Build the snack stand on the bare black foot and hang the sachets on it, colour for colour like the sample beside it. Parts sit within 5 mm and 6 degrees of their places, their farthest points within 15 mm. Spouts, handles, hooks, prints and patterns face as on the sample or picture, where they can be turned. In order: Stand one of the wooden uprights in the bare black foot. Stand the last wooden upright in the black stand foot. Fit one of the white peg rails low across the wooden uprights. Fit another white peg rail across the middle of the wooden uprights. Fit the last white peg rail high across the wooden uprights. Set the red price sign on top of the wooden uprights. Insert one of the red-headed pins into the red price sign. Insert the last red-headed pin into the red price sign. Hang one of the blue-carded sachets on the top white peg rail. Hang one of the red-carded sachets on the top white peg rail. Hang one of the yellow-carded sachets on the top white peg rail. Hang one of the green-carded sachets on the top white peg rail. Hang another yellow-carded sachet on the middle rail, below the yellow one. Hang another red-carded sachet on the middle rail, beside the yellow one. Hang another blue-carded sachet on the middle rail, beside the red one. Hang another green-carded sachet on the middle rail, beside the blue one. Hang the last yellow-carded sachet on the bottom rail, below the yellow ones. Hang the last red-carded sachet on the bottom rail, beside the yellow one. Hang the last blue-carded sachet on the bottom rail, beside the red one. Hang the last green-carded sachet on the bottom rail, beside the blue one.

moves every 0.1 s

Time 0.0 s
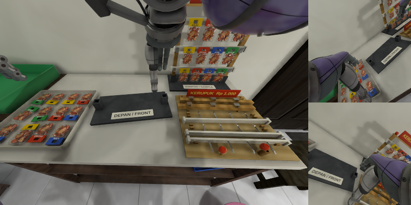C545 R502542319500600500505500600096t515488623i521606624m504606625r487607622e576503288 L419534291500600500495500400096t515512623i521394624m504394625r487393622e375533226 E503545

hold
R500498500e499501501 L500498500
R500492499e498505504 L500492499e500495502
R500485499e497505505 L500485499e500489502
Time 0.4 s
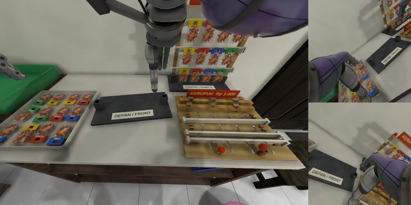C545 R502542319500600500504500600096t515488623i521606624m504606625r487607622e576506290 L419534291500600500495500400096t515512623i521394624m504394625r487393622e375534227 E503545

R500479500e496501504 L500480499e500483502
R500477500501500500500e495497503 L500477500501500500500e500481503
R500480500e496495502 L500480500e500483502
R500482500e497493501 L500482500e500482500
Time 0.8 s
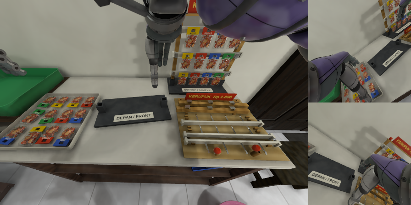C545 R502540321500600501504499600096t515488623i521606624m504606625r487607622e574512293 L419532293500600501495501400096t515512623i521394624m504394625r487393622e375534230 E503545

R500480500e496491500 L500480500e500479500
R500482500e497491500 L500481500e501480500
R500485500e498491500 L500485500e500484500
R500486500e497491500 L500485500e500485500
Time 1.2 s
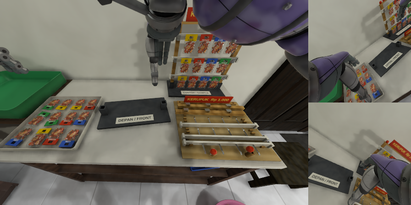C545 R502539323500600501505499600096t515488623i521606624m504606625r487607622e573516294 L419532295500600501495501400096t515512623i521394624m504394625r487393622e375533231 E503545

R500484500e497491500 L500483500e500483500
R500483500e497491500 L500483500e501482499
R500482500e496490500 L500482500e500481499
R500483500e497491500 L500484501e500482499
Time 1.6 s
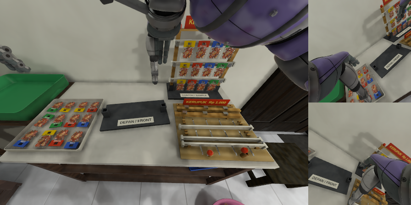C545 R502539324500600501504499600096t515488623i521606624m504606625r487607622e572519296 L419531296500600501495501400096t515512623i521394624m504394625r487393622e375532232 E503545

R500484501e497491500 L500484501e500483500
R500485501e496493500 L500485500e500484500
R500487500e496495500 L500487500e500486500
R500488500e496495500 L500488500e500486500
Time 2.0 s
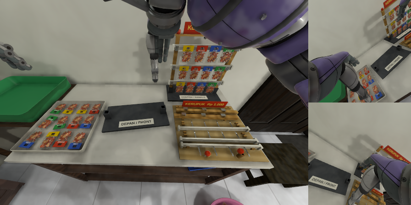C545 R502538326500600501504499600096t515488623i521606624m504606625r487607622e570521297 L419531298500600501495501400096t515512623i521394624m504394625r487393622e375531233 E503545

R500489500e495498500 L500488500e500487500
R500491500499500500500e494501500 L500490500499500500500e500488500
Re496502500 L500496501e500493500
R500501501 L500500501
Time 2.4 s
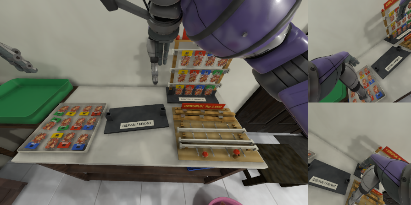C545 R502542327500600500505500600096t515488623i521606624m504606625r487607622e569527298 L419534299500600500495500400096t515512623i521394624m504394625r487393622e376533235 E503545

hold
hold
hold
hold
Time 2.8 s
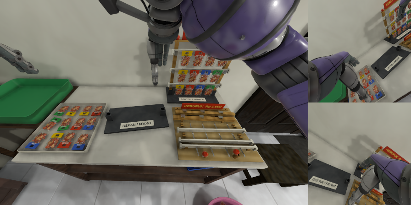C545 R502542327500600500504500600096t515488623i521606624m504606625r487607622e569528298 L419534299500600500495500400096t515512623i521394624m504394625r487393622e376533235 E503545

R500499500 B500502506
B500507517
B501512530
B501517542
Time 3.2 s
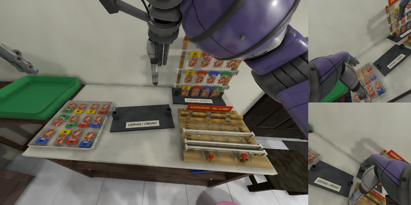C545 R502542327500600500504500600096t515488623i521606624m504606625r487607622e571528297 L419534299500600500495500400096t515512623i521394624m504394625r487393622e377533237 E503545

B501521552
B500524560
B500527568
B500529574
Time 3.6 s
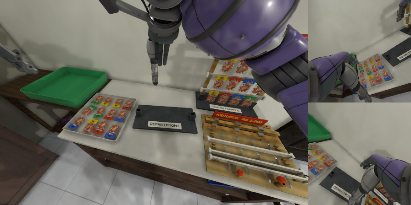C545 R502542327500600500504500600096t515488623i521606624m504606625r487607622e573528296 L419534299500600500495500400096t515512623i521394624m504394625r487393622e378533238 E503545

B500531578
B500531579
B500530577
B500529574
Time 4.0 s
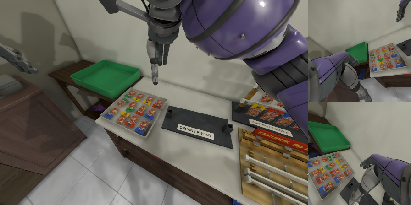C545 R502542327500600500504500600096t515488623i521606624m504606625r487607622e573527296 L419534299501600500495500400096t515512623i521394624m504394625r487393622e378533238 E503545

B500527570
B500524563
B500521553
B500518545
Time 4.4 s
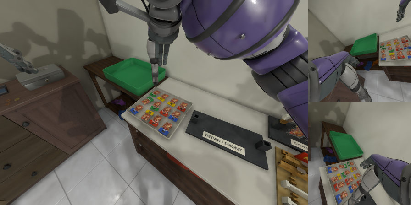C545 R502542327500600500505500600096t515488623i521606624m504606625r487607622e571527297 L419534299500600500495500400096t515512623i521394624m504394625r487393622e377533237 E503545

B500513533
B500508520
hold
hold
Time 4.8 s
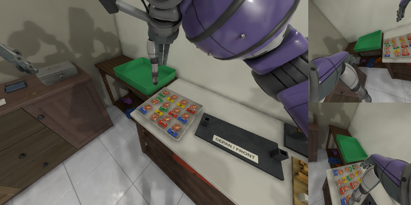C545 R502542327500600500505500600096t515488623i521606624m504606625r487607622e569527298 L419534299500600500495500400096t515512623i521394624m504394625r487393622e376533235 E503545

hold
hold
hold
E498500
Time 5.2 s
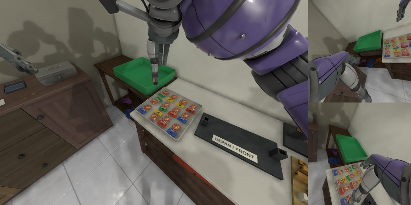C545 R502542327500600500504500600096t515488623i521606624m504606625r487607622e569527298 L419534299500600500495500400096t515512623i521394624m504394625r487393622e376533235 E503545

E485499
E459497
E426495
E393492
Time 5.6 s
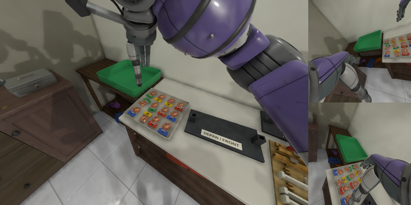C544 R484542326500600500485500599096t515488623i521606624m504606625r487607622e555528310 L408534282500600500514500401096t515512623i521394624m504394625r487393622e377533211 E492544

E368491
E353489
E350489
E359490
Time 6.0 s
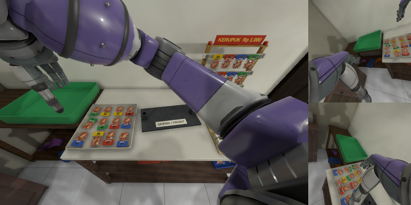C542 R433543298500600500431500572096t515488623i521606624m504606625r487607622e500529325 L396535218500600500569500427096t515512623i521394624m504394625r487393622e412534142 E457542

E379491
E407493
E443496
hold
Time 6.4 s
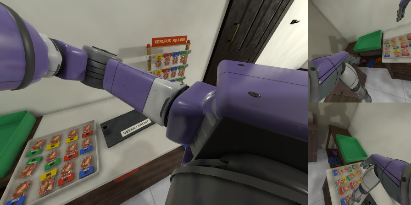C540 R413544267500600500409500541096t515488623i521606624m504606625r487607622e464529318 L408536179500600500591500459096t515512623i521394624m504394625r487393622e452535114 E435540

hold
hold
hold
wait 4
R500501500499499500500
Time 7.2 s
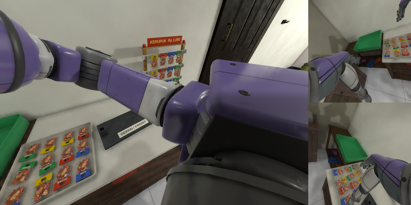C540 R412544265500600500408500539096t515488623i521606624m504606625r487607622e463529317 L409536177500600500592500460096t515512623i521394624m504394625r487393622e454535114 E434540

R499503499497498500500
R499505499495497500500e501514502
R499506499493497500500e501520502
R499507500491496500500e502523502
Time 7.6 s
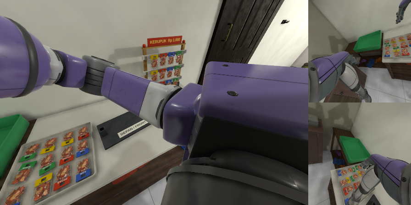C540 R412546264500600491406503535096t515488623i521606624m504606625r487607622e463534318 L409536177500600500592500460096t515512623i521394624m504394625r487393622e454535113 E434540

R498508501490496500500e505526505
R498509503489496501500e507529505
R498510505488496502500e509533505
R498511508487496502500e511536504
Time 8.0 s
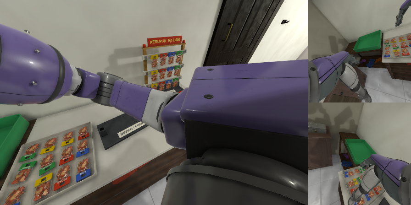C540 R411550265500597474404507528096t515488623i521606624m504606625r487607622e466547320 L409536177500600500592500460096t515512623i521394624m504394625r487393622e454535113 E434540

R498512512486497503500e515539504
R498514516486499504500e519541503
R499516521486500505500e522543501
R501518527487502505500e526544500
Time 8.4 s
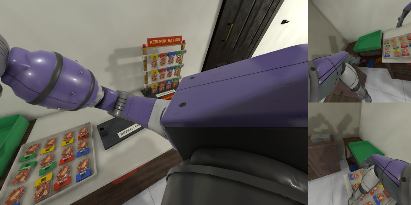C540 R410556272495589455403507525096t515488623i521606624m504606625r487607622e474564321 L409536177500600500592500460096t515512623i521394624m504394625r487393622e454535113 E434540

R503521533488504505500e531543500
R505525538489506506500e536542498
R508528543491508506500e540541497
R513531547494510506500e544538495
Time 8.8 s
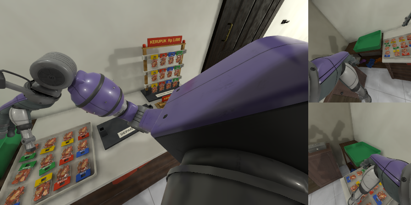C540 R412566289483580443406503533096t515488623i521606624m504606625r487607622e489582320 L409536177500600500592500460096t515512623i521394624m504394625r487393622e454535113 E434540

R519533551496512505500e547534494
R525535555499514504500e551530493
R530536555502514503500e552525491
R536536555504514502500e553520491
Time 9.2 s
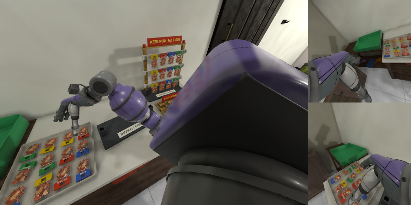C540 R422581312466578447414498551096t515488623i521606624m504606625r487607622e510596318 L409536177500600500592500460096t515512623i521394624m504394625r487393622e454535113 E434540

R543535556507514500500e555515490
R548532555510514498500e555509490
R552527552511513497500e554504490
R553523547512512496500
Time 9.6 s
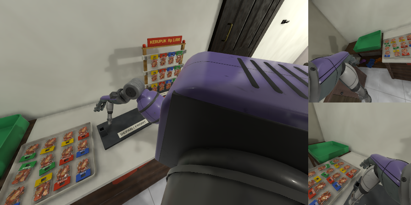C540 R443594336459585466426491567096t515488623i521606624m504606625r487607622e534600314 L409536177500600500592500460096t515512623i521394624m504394625r487393622e454535113 E434540

R555518544514511495500
R555513541515509493500
R553507536515508492500e542489493
R550503532515507492500e540486494
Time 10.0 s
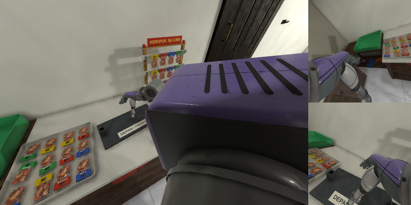C540 R466599355464593491434482573096t515488623i521606624m504606625r487607622e553597310 L409536177500600500592500460096t515512623i521394624m504394625r487393622e454535113 E434540

R547499529515505492500e536485494
R543496525514504492500e531486494
R537493520512503492500e526486495
R531492516511503493500e522486496
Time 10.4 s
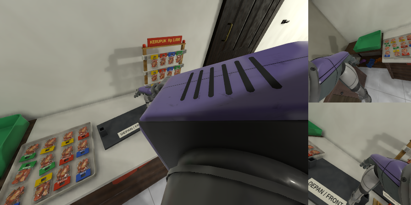C540 R484597366475596512436474572096t515488623i521606624m504606625r487607622e567591307 L409536177500600500592500460096t515512623i521394624m504394625r487393622e454535114 E434540

R526492514510502494500e519487497
R522493511508501494500e515489498
R516494508506501496500e511492498
R510496506504501497500
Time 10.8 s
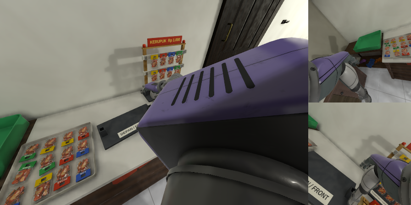C540 R493594371482596523435471570096t515488623i521606624m504606625r487607622e574587306 L409536177500600500592500460096t515512623i521394624m504394625r487393622e454535113 E434540

R506498503502500498500
R502499501501500499500
hold
hold
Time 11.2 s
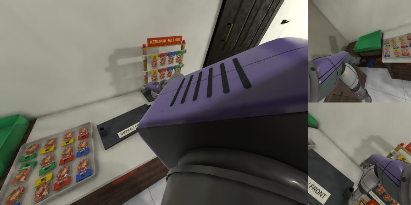C540 R494593371483595525435470570096t515488623i521606624m504606625r487607622e575586306 L409536177500600500592500460096t515512623i521394624m504394625r487393622e454535114 E434540

R508504504500501501500t500502501i500498501m500497500r500497500
R517508509501502501500t500508501i500492501m500492500r500492500
R528513515502504502500t500511501i500489501m500488500r500488500
R535516520503505503500t500512500i500487500m500488500r500488500
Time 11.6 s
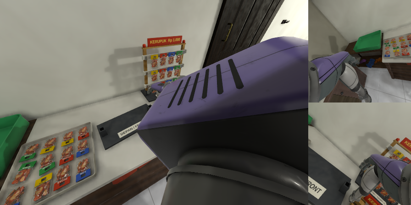C540 R502597376482595527439468572084t515497624i521596626m504597625r488597622e577587301 L409536177500600500592500460096t515512623i521394624m504394625r487393622e454535114 E434540

R540518523503505503500t500512500i500489500m500488500r500488500
R542520524503506503500t500513500i500488500m500488500r500488500
R543520524503506503500t500514500i500488500m500488500r500488500
R542520523503506502500t500513500i500489500m500488500r500488500
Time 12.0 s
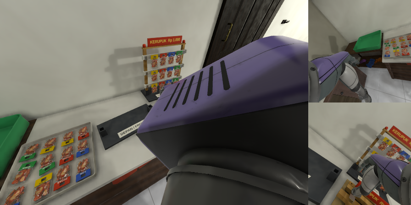C540 R520605387480592532446462575053t515513624i521581625m504582625r488582622e581586293 L409536177500600500592500460096t515512623i521394624m504394625r487393622e454535114 E434540

R542520523503506502500t500511500i500488500m500488500r500488500
R541520523503505503500t500509500i500495500m500489500r500493500
R541519524503505503500t500502500i500495500m500495500r500495500
R541519524503505502500t500502500i500496500m500497500r500497500
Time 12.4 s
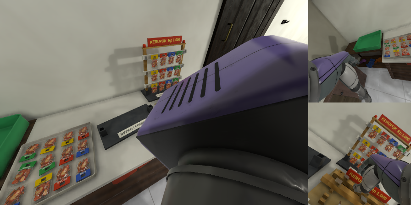C540 R538614398479590538454457577035t515522624i521572626m504570625r488572622e584584291 L409536177500600500592500460096t515512623i521394624m504394625r487393622e454535114 E434540

R540519523502505502500i500498500r500497500
R535518521502505502500t501509498i500495499m500496499
R528514517502504501500t500501500i500499500m500499500
R518509511t500506499i500495499m500498499
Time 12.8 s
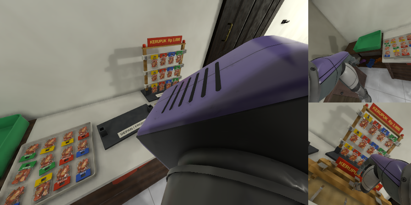C540 R551621406479589541459454579027t516526624i521568625m504568625r488570622e584582295 L409536177500600500592500460096t515512623i521394624m504394625r487393622e454535113 E434540

R508505505501501500500t499498501i500501500m500501500
hold
hold
hold
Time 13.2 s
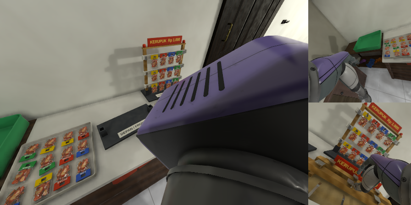C540 R552621407479588542460453579029t515525624i521569625m504569625r488570622e583583296 L409536177500600500592500460096t515512623i521394624m504394625r487393622e454535114 E434540

R500509499
R500518499
R500523500
R501522500
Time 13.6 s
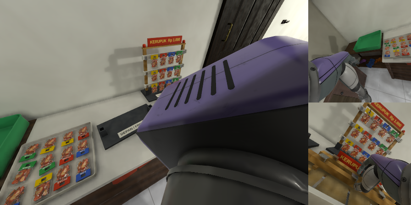C540 R553629407479588542460453579029t515525624i521569625m504569625r488570622e580586296 L409536177500600500592500460096t515512623i521394624m504394625r487393622e454535113 E434540

R501518499499500500500
R500513499497500499500
R501506498493500496500
R502500496490500495500
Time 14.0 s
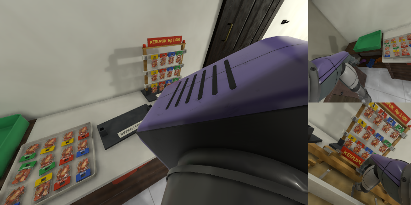C540 R553633406482592536458460582028t515526624i521569625m504569625r488570622e580586297 L409536177500600500592500460096t515512623i521394624m504394625r487393622e454535114 E434540

R503499495488500494500t500498500
R502498495487500494500
R501497497487498493500
R501498499487496492500
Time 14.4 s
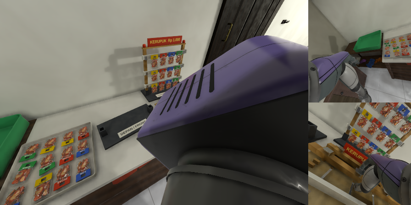C540 R554633403491598518454480586030t515524624i521569625m504569625r488570622e585577303 L409536177500600500592500460096t515512623i521394624m504394625r487393622e454535114 E434540

R500499501487495493500
R500499501488495494500
R499498501490496495500
R499499501493497496500
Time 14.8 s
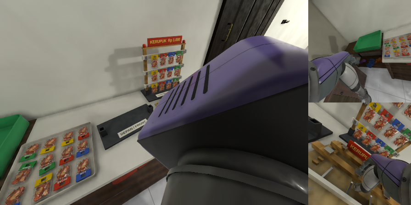C540 R555632403499600502447498585030t515524624i521569625m504569625r488570622e584570311 L409536177500600500592500460096t515512623i521394624m504394625r487393622e454535113 E434540

hold
R500500500
hold
Rt500505500i500496500m500496500r500495500
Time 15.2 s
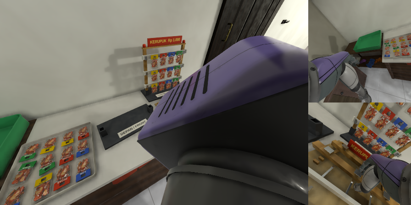C540 R554632403500600500446500584030t515524624i521569625m504569625r488570622e584569313 L409536177500600500592500460096t515512623i521394624m504394625r487393622e454535114 E434540

hold
Ri500496500m500496500r500495500
Rt500504500i500496500m500496500r500495500
Rt500504500i500496500m500496500r500495500
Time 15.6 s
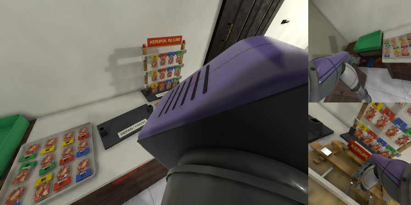C540 R554632403500600500446500584020t515529624i521564625m504564625r488563622e584569313 L409536177500600500592500460096t515512623i521394624m504394625r487393622e454535114 E434540

Rt500499500i500496500m500496500r500495500
Ri500501500m500495500r500494500
Rt501511497i500495498m500498499r500498500
Rt502524492i499489496m500497498
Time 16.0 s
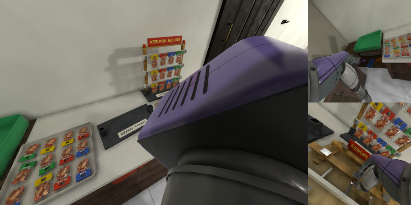C540 R554632403500600500446500584017t515529624i521562625m504561625r487559622e584569313 L409536177500600500592500460096t515512623i521394624m504394625r487393622e454535113 E434540

Rt504532488i499484495m500495497r500498499
Rt503529489i499485495m500493497r501494498
Rt503526490i500483494r501492497
Rm501492497
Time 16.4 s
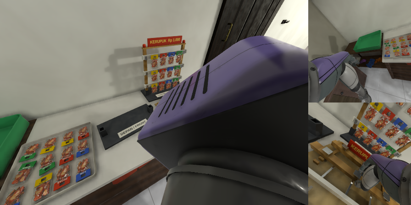C540 R554632403500600500446500584015t515532624i521562625m504562625r488560622e584569313 L409536177500600500592500460096t515512623i521394624m504394625r487393622e454535114 E434540

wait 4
R501501500
hold
hold
hold
R500490500
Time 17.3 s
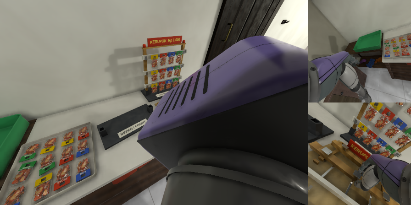C540 R555632403500600500446500584015t516532624i522562625m505561625r488559622e584569313 L409536177500600500592500460096t515512623i521394624m504394625r487393622e454535114 E434540

R500478499
R496466497499502500500
R490460495498504501500
R477465492496509503500t500527489r500495498
